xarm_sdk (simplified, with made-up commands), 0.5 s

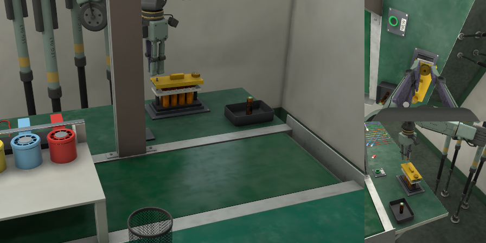R 667 -108 150, 0 0 -100, -99 13 0, 23. Camera 1673 -971 633, -64 63 -45, 70 72 1
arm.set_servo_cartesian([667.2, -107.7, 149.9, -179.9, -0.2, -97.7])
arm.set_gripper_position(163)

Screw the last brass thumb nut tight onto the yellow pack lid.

arm.set_servo_cartesian([668.7, -98.9, 140.2, -179.9, -0.1, -80.2])
arm.set_gripper_position(104)
